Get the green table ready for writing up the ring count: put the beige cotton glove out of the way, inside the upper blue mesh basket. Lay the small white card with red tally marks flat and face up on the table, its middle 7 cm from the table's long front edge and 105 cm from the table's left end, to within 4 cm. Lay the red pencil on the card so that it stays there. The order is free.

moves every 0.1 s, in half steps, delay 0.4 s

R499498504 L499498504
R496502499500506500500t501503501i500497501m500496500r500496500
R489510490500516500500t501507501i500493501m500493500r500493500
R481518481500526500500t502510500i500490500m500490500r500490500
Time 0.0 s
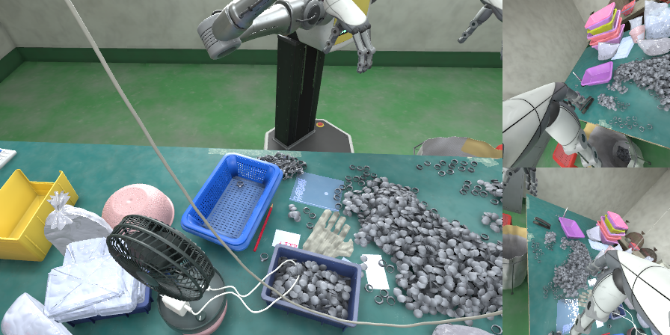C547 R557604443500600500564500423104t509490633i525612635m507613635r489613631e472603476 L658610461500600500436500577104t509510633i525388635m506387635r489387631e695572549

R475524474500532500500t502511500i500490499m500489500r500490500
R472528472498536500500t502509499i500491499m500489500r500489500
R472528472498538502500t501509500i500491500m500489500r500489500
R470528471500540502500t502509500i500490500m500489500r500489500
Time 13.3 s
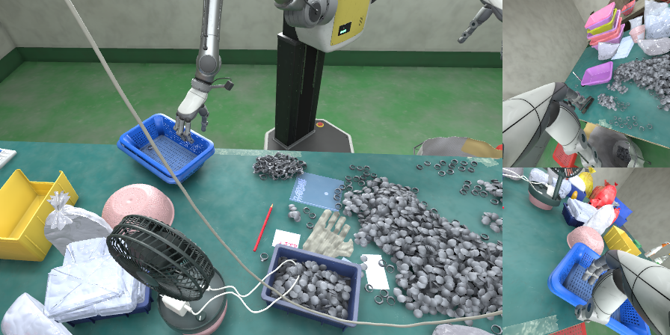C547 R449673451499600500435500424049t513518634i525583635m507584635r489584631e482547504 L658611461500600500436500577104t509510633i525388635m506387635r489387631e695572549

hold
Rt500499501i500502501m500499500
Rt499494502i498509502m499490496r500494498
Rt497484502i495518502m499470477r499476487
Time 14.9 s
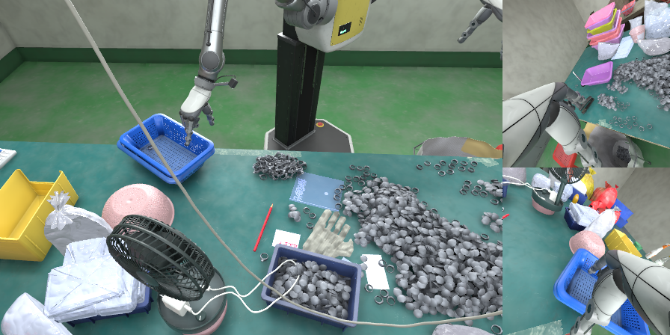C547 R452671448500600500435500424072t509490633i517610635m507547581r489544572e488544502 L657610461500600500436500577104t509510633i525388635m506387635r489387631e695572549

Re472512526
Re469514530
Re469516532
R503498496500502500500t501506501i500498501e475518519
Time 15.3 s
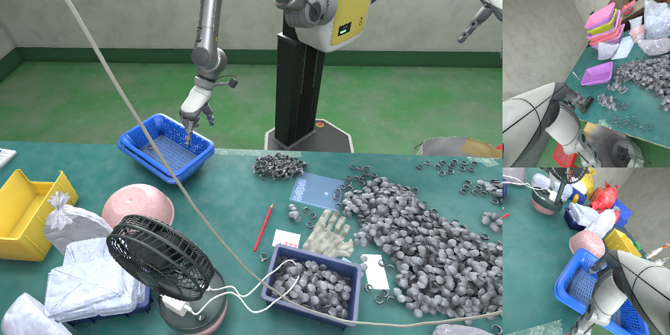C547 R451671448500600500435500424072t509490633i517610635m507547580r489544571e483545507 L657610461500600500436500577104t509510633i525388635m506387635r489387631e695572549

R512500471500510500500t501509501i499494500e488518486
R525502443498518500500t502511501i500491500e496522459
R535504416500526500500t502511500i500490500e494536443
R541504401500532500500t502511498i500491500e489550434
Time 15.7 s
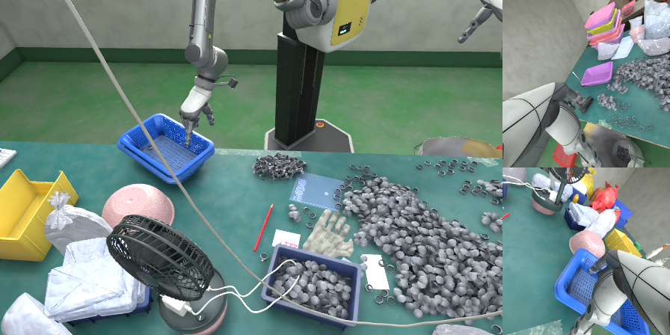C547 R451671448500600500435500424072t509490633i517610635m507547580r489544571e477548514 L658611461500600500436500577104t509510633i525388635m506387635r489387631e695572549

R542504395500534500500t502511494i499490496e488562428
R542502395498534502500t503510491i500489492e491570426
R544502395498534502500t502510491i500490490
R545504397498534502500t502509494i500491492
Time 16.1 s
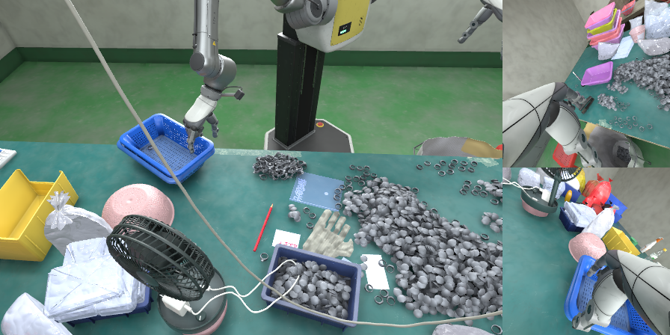C547 R457671434500600501425501434053t511504634i517599635m507547580r489544571e475553508 L658611461500600500436500577104t509510633i525388635m506387635r489387631e695572549

R548512404498534502500t502509497i501491496
R553518417498536502500i501490499
R558526434498538502500i501490500
R560530448498540502500t500503500i500495500
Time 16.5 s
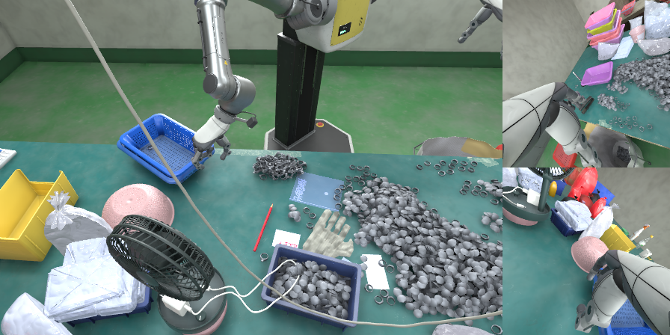C547 R465672412500600501411501455031t514518624i516585626m507547580r489544571e473566494 L658610461500600500436500577104t509510633i525388635m506387635r489387631e695572549

R561534454498540502500t501503500i501495500
R563536457498540502500
R563536459500538502500t501504500e573582430
R563536459500538502500t501505500e587574432
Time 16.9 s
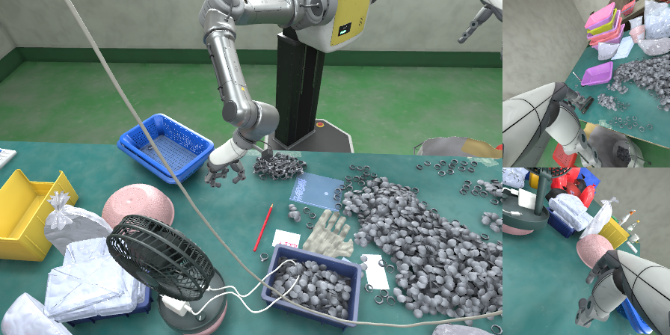C547 R477677396501600501402501481019t515525622i517573624m507547580r489544571e476586477 L658611461500600500436500577104t509510633i525388635m506387635r489387631e695572549

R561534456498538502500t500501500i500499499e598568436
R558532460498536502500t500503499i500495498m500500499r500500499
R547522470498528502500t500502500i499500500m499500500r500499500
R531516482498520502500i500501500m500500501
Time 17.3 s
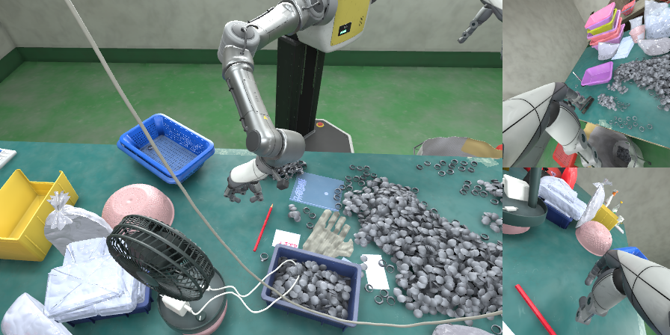C547 R490685386501600501400501510013t516529622i518569624m507547580r489544571e486604463 L658610461500600500436500577104t509510633i525388635m506387635r489387631e696572549

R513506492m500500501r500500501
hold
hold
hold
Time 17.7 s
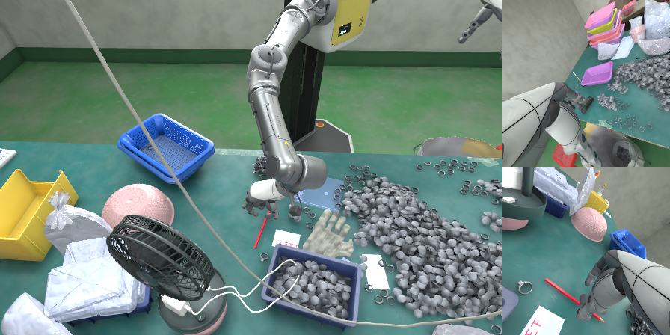C547 R501691378501600501406500533009t517532622i518568623m506547580r489543571e505616452 L658611461500600500436500577104t509510633i525388635m506387635r489387631e695572549

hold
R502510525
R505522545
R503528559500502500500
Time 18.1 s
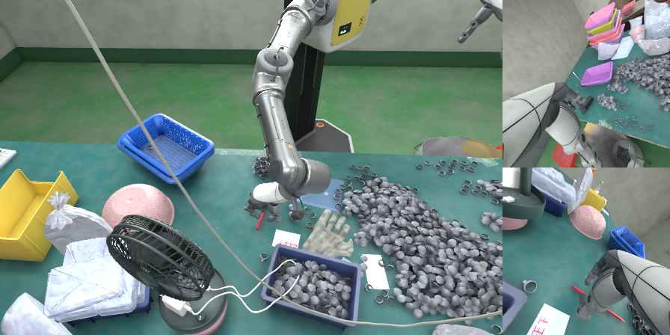C547 R502692377500600500406500535009t517533622i518569623m507547580r489543572e509618451 L658610461500600500436500577104t509510633i525388635m506387635r489387631e695572549

R505530559
R505530549
R505530537
R503526523
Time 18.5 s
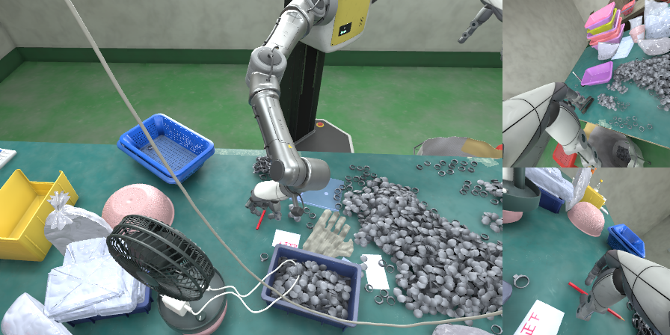C547 R502695383500600499406500535009t517533622i518569623m507547580r489543572e505617453 L658611461500600500436500577104t509510633i525388635m506387635r489387631e695572549

R501518510
R501510504
Ri499501501
Rt500503500i500498500m500500499r500500499
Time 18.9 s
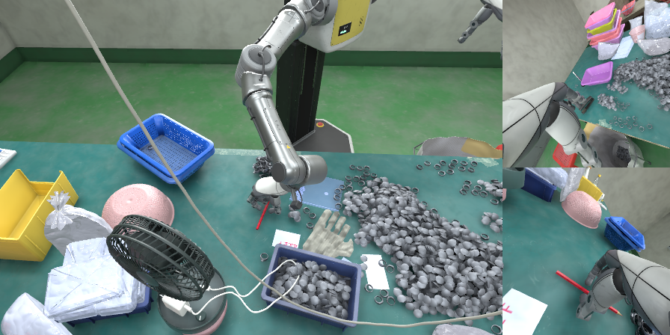C547 R503702391500600500407500536009t517533622i518569623m507547580r489543572e498618456 L658610461500600500436500577104t509510633i525388635m506387635r489387631e695572549

Rt500506499i500495499m500500496r500500497
R502508502t501509498i501493498
R500502502t500507499m500500496r500500497
R500496502t500504500i500497500m500500497r500500497
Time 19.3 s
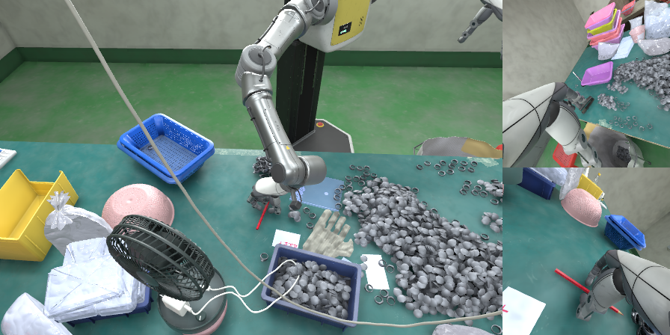C547 R503703392500600499407500536008t517533621i518568622m507547580r489543572e498618456 L658610461500600500436500577104t509510633i525388635m506387635r489387631e695572549

R500492502t499502501i500498501m500500497r500500497
R502492502m500500497r500500497
R502488502i500500501m500500497r500500497
R502482502i500499501m500501498r500501498
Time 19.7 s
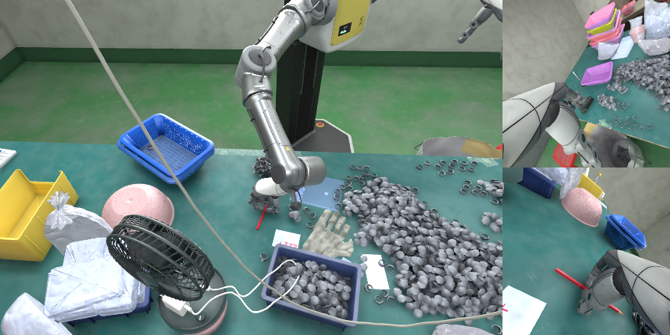C547 R503703392500600500407500536000t518541620i519562620m507547576r489543568e498619456 L658611461500600500436500577104t509510633i525388635m506387635r489387631e695572549

R500476502t500502500i500498500
R499474504t500503499i500497499m500501499r500501499
R499472504t500504499i501496499m500501499r500501498
R499474504t500505499i501495499m500501498
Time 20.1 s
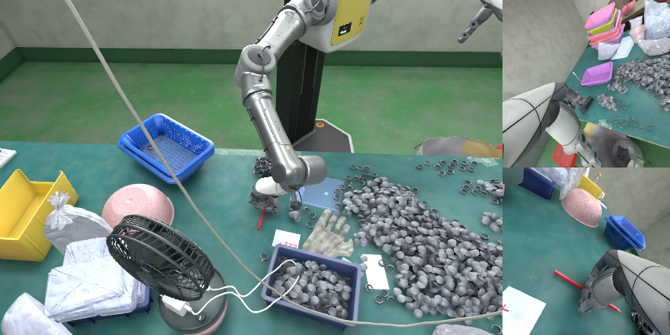C547 R503702392500600500407500536000t518542621i519561621m507547572r489544564e497618456 L658610461500600500436500577104t509510633i525388635m506387635r489387631e695572549

R500482502t500505499r500501498
Rt500506499i500495498m500500498
Ri501494497r499501499
Rt500507497
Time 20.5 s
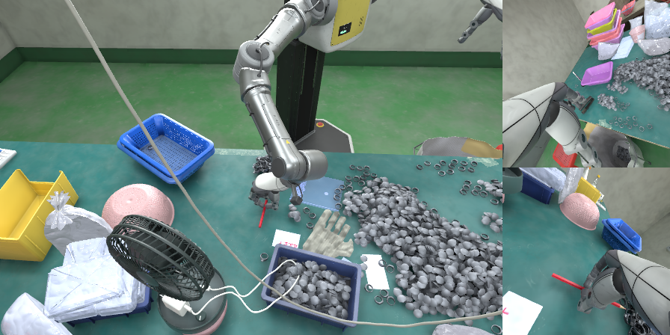C547 R503697392500600500407500536000t518543621i520560622m507548570r489545562e496615457 L658610461500600500436500577104t509510633i525388635m506387635r489387631e695572549

R503494505t500507497i501493497
R520480513t500507497
R541468524500498500500
R567470536500488500500
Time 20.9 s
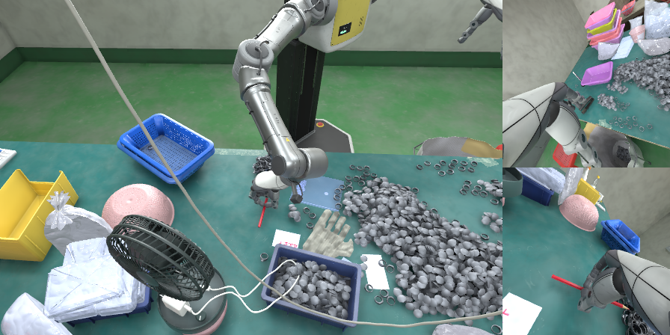C547 R503696392500600500407500536000t518543622i519560623m507548568r489546561e496614457 L658610461500600500436500577104t509510633i525388635m506387635r489387631e695572549

R586478545500476500500
R596488550502468500500
R600494551502464500500
R599500553502464500500
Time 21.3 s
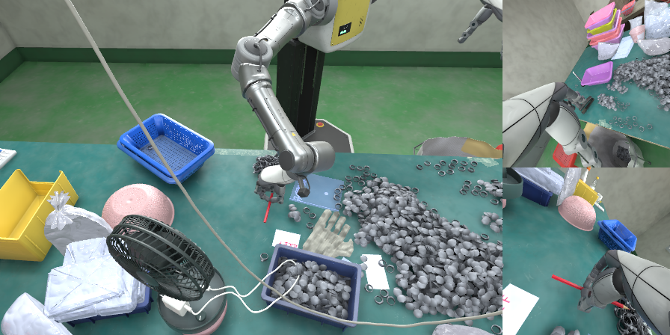C547 R509692395500600500406500535000t518543622i519559623m507548568r488546561e495612457 L658610461500600500436500577104t509510633i525388635m506387635r489387631e695572549

R598502551500464498500
R584514545502470498500
R567530536502478500500
R545544525
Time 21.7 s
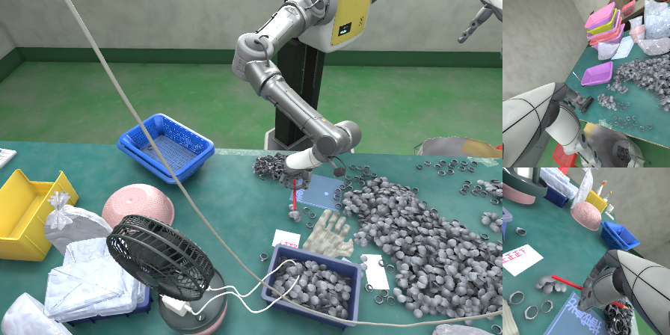C547 R529690404499600500401499512000t518543622i519559623m507548568r488546561e496610457 L658610461500600500436500577104t509510633i525388635m506387635r489387631e695572549

R528548516
R513538510500500498500
R503522505
R500508502
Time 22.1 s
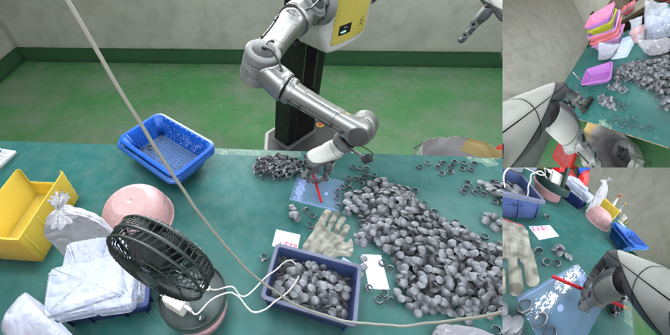C547 R545695412499600500400499492000t518543622i519559623m507548568r488546561e501613454 L658610461500600500436500577104t509510633i525388635m506387635r489387631e695572549

hold
hold
hold
hold
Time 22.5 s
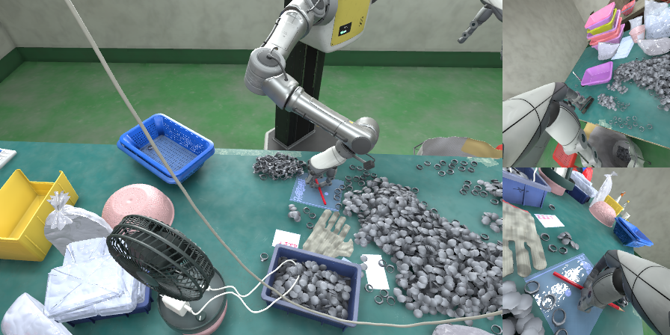C547 R547702414500600500400500492000t518543622i519559623m507548568r488546561e504618453 L658610461500600500436500577104t509510633i525388635m506387635r489387631e695572549

hold
R498498502
hold
hold
hold
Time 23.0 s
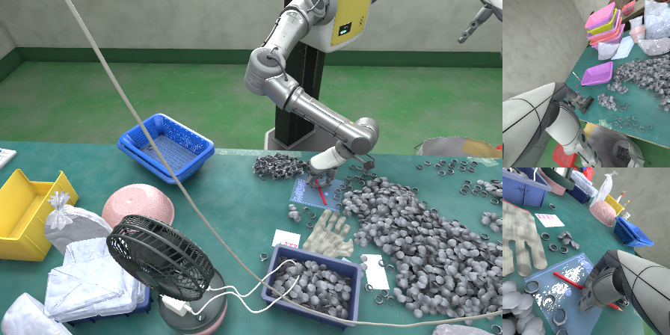C547 R547702414500600500400500492000t518543622i519559623m507548568r488546561e504619453 L658610461500600500436500577104t509510633i525388635m506387635r489387631e695572549

hold
hold
Rt500504499i501497499
Rt500499500i500499500
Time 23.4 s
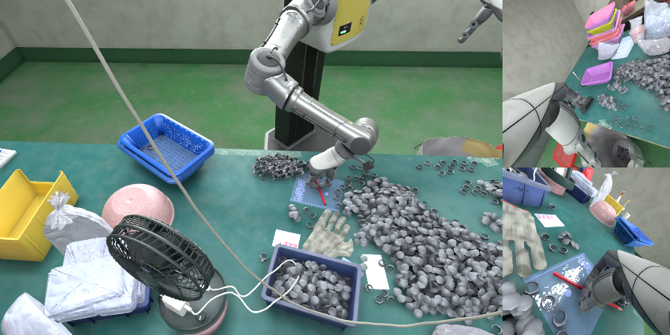C547 R547702413500600500400500492000t518543622i519559623m507548568r488546561e504619453 L658610461500600500436500577104t509510633i525388635m506387635r489387631e695572549

Ri500501500
hold
Rt500499500i500502500
hold
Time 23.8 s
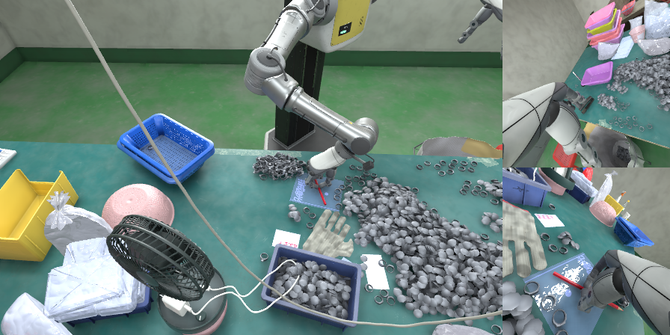C547 R547702413500600500400500492000t518543622i519559623m507548568r488546561e504619453 L658610461500600500436500577104t509510633i525388635m506387635r489387631e695572549

Rt499495500i499505500m500500501
Rt499491500i499508500m500499506r500498505
Rt499491500r500499506
Rm500500507r501499506
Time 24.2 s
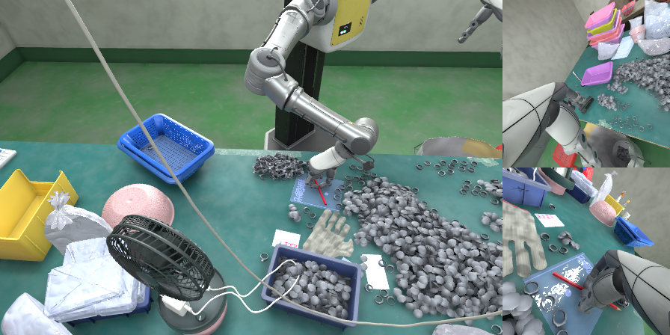C547 R547702413500600500400500492000t518542622i519561623m507548568r488546561e504619453 L658610461500600500436500577104t509510633i525388635m506387635r489387631e695572549

Rm500500506r501499505
Ri500501500m500500505r501499504
R500488502m500500504r500499503
R500472502
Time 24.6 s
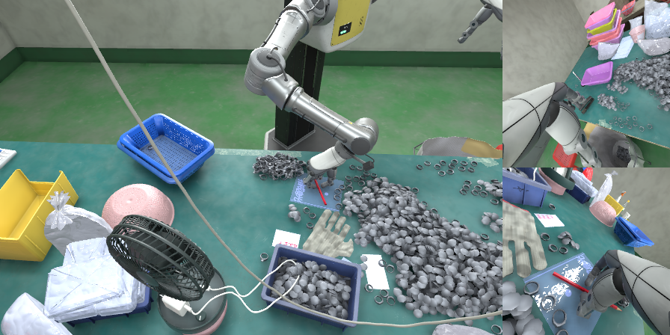C547 R547702413500600500400500492007t517534622i518568623m507547573r488545565e504619453 L658610461500600500436500577104t509510633i525388635m506387635r489387631e695572549

R494464487500498500500r500500501
R479468463500494500500
R465478436500490498500
R453486418501488496500
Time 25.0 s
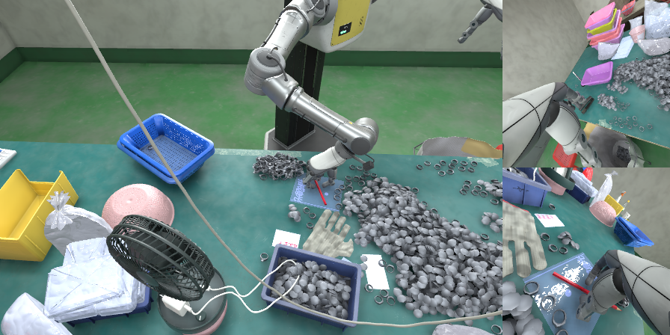C547 R547702413500600500400500492010t517532622i518570623m507547579r490544570e504618453 L658610461500600500436500577104t509510633i525388635m506387635r489387631e695572549

R451492410499486496500
R449494408498486498500
R449494408498486498500
R451494410498486498500
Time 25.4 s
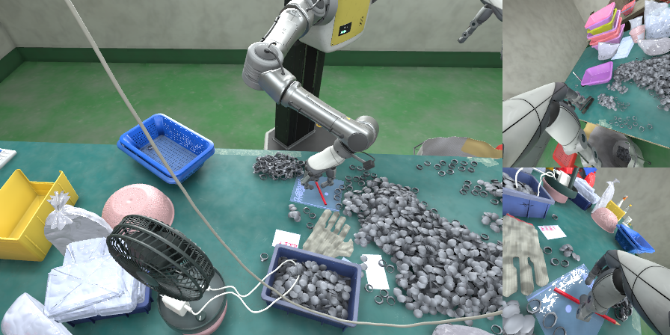C547 R543696406500600501401501488011t517532622i518570623m507547580r490544571e502615454 L658610461500600500436500577104t509510633i525388635m506387635r489387631e695572549

R451494410496484497500
R449492410496484497500
R457494421496488497500
R466494440496492499500
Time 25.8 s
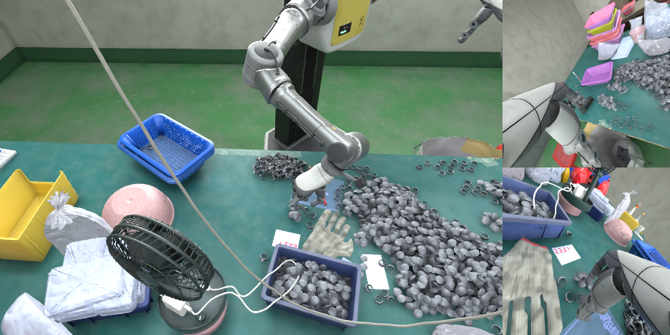C547 R533695386503600502402503479011t517532622i518570623m507547580r490544571e503614453 L658610461500600500436500577104t509510633i525388635m506387635r489387631e695572549

R481496465496494499500
R492496487
hold
hold
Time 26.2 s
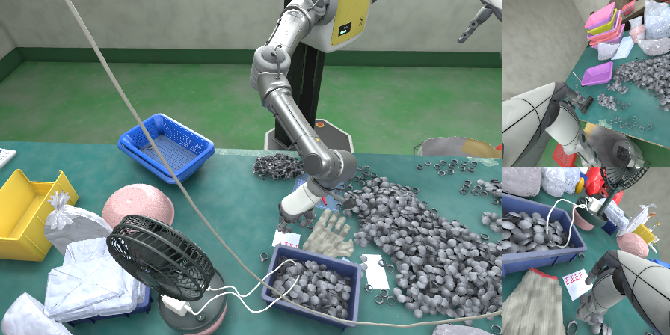C547 R523694368505600503405506469011t517532622i518570623m507547580r490544571e509617451 L658610461500600500436500577104t509510633i525388635m506387635r489387631e695572549

hold
hold
hold
R502496502
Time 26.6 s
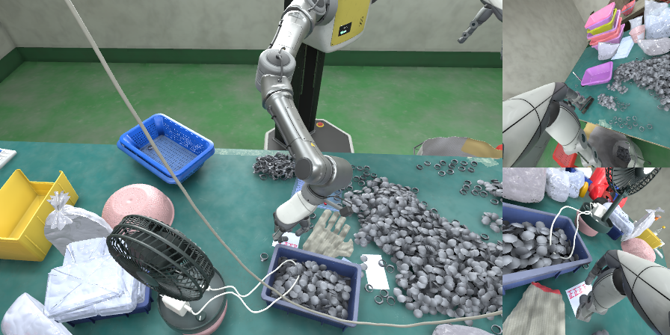C547 R520694363505600502406506467011t517532622i518570623m507547580r490544571e511618450 L658610461500600500436500577104t509510633i525388635m506387635r489387631e695572549

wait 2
R501496504
hold
R501500504
R502512502
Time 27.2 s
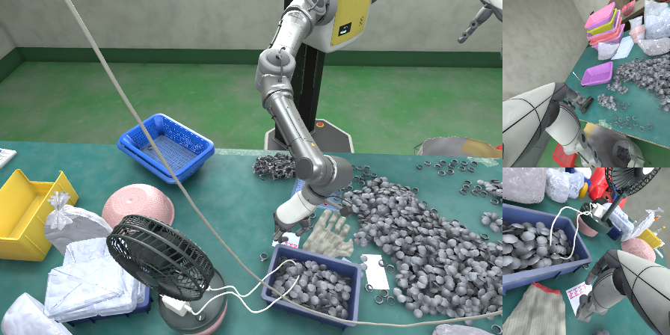C547 R520694363505600502406505467011t517532622i518570623m507547580r490544571e511618450 L658610461500600500436500577104t509510633i525388635m506387635r489387631e695572549

R502526502
R502532502
R502530502
R502522502
R499514504
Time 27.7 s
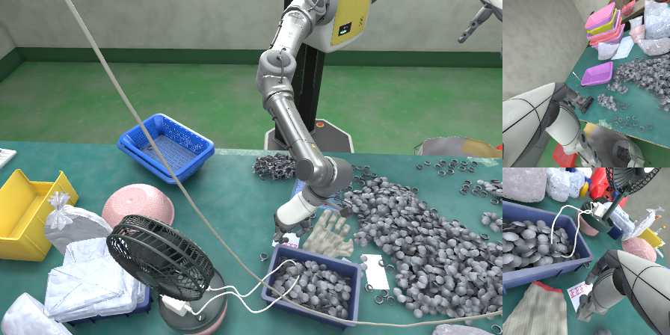C547 R521696363505600502406505467011t517532622i518570623m507547580r490544571e512618450 L658610461500600500436500577104t509510633i525388635m506387635r489387631e695572549

hold
R499502506
R480500511i499501501
R457500520i499501502
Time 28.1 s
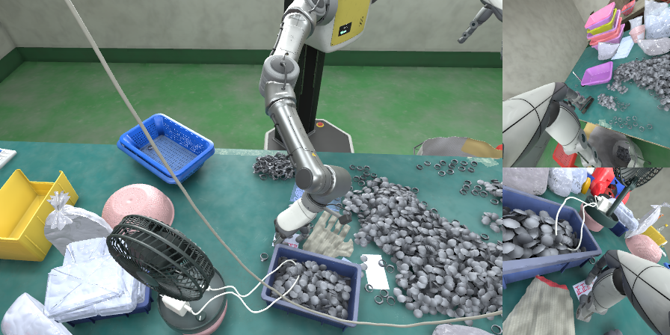C547 R521702363505600502406505467011t517532622i518570623m507547580r490544571e514622449 L658611461500600500436500577104t509510633i525388635m506387635r489387631e695572549

R437500527i499503502
R431500530i499503503
R430500534i499505503
R434500539
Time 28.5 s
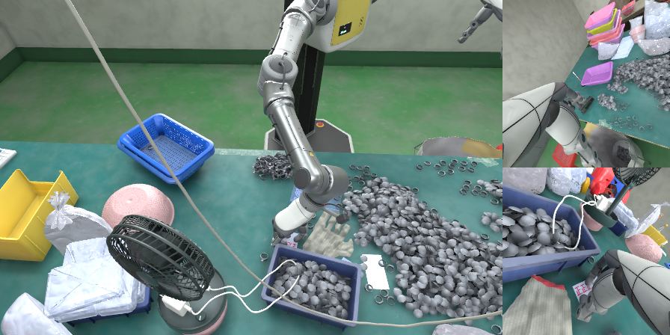C547 R518703364505600501406505467010t517532622i518568622m507547580r490544571e513622450 L658611461500600500436500577104t509510633i525388635m506387635r489387631e695572549

R438500548i498506503
R444500554i498506503
R449502561i498506503
R454502566i498506503
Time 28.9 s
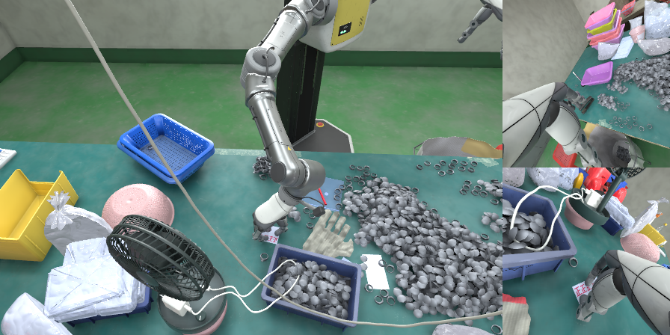C547 R505702369505600501406505467009t517532622i518567623m507547580r490544571e501619454 L658610461500600500436500577104t509510633i525388635m506387635r489387631e695572549

R458502569i498506502
R460502569i498506502
R464504569
R469504572
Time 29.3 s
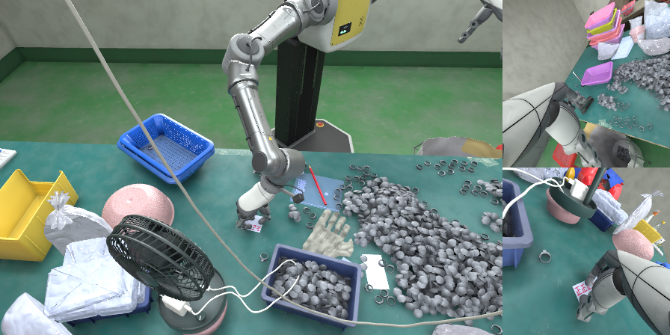C547 R494702380505600501406504467010t517532622i518568623m507547580r490544571e489612461 L658610461500600500436500577104t509510633i525388635m506387635r489387631e695572549

R475504577
R478504578
R480504580i499504502
R482504578
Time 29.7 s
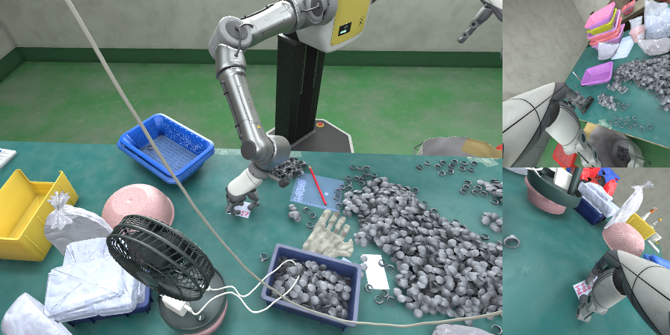C547 R486702393504600500406504466011t517532622i518570624m507547580r490544571e480603468 L658610461500600500436500577104t509510633i525388635m506387635r489387631e695572549

R484504579
R488504579i499503502
R492504582504504499500
R496504580i499502502
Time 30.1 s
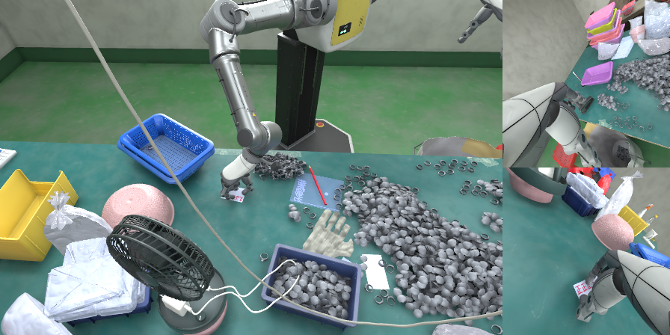C547 R482702408504600500406504466011t517532622i518571624m507547580r490544571e475594475 L658610461500600500436500577104t509510633i525388635m506387635r489387631e695572549

R498504581502506498500
R503504579502508498500
R503504575502508498500i499502502
R504504569502510500500
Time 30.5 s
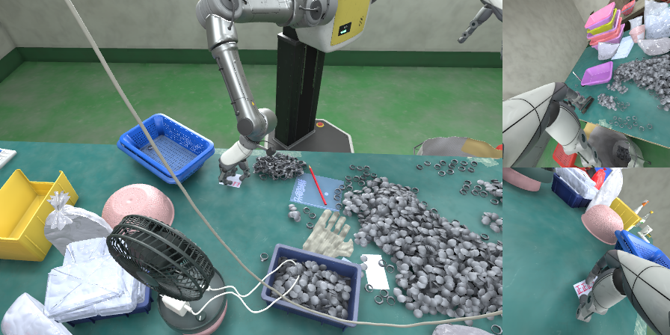C547 R480702423505600501406505468011t517532622i518571624m507547580r490544571e474585480 L658610461500600500436500577104t509510633i525388635m506387635r489387631e695572549

R505504561502512500500
R506504555504514499500i499502501
R505504551504514499500i499501501
R504504545502512498500
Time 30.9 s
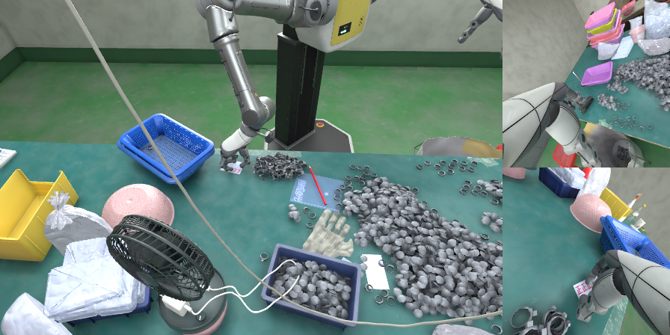C547 R480702438505600500404505472011t517532622i518571624m507547580r490544571e474579483 L658610461500600500436500577104t509510633i525388635m506387635r489387631e695572549

R504504531
hold
R501502506502502500500
hold
